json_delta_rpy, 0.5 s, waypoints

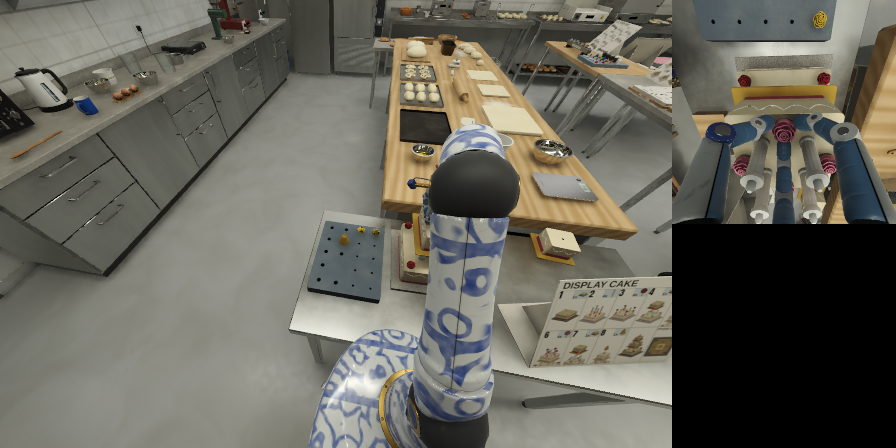R 555 -41 264, 0 0 -100, 87 -50 0, 27, tips 0 -21 147, 19 10 146, -19 11 146. Base. Camera 16 165 800, 64 12 -76, 18 -98 0

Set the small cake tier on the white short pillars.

{"arm": {"position": {"x": 0.5, "y": 0.3, "z": 37.7}, "grip": 0.45, "thumb": {"thumb_x": 0.0, "thumb_y": -21.1, "thumb_z": -0.2}, "index": {"index_x": 18.0, "index_y": 10.3, "index_z": -0.3}, "middle": {"middle_x": -18.2, "middle_y": 10.5, "middle_z": -0.3}}, "base": {"forward": 0.1, "left": 0.1, "turn_left": 0.0}}
